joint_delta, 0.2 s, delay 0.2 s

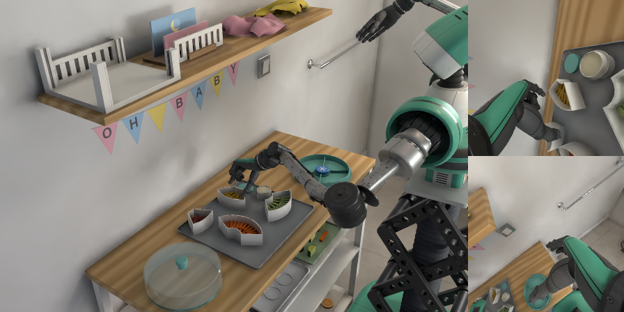R joints 29 107 15 119 -66 74 -76, 403 -269 494, 33 73 -60, 66 -63 -41, 96, tips 15 -12 123, 21 106 124, 4 106 125, -13 107 122, -28 104 102. L joints 33 63 -38 106 27 -56 4, 556 366 98, 28 52 -80, -89 46 -1, 55, tips 15 1 124, 15 -94 126, 6 -44 74, -10 -40 66, -21 -39 60. Torso joints 316. Base. Camera -252 1417 1007, 53 -68 -51, -80 -59 -4

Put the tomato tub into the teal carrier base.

R500500500500500500500500t500500500 L571420517301437452530500t500501500i501500500m500500500r500500500l500500500 B500500500
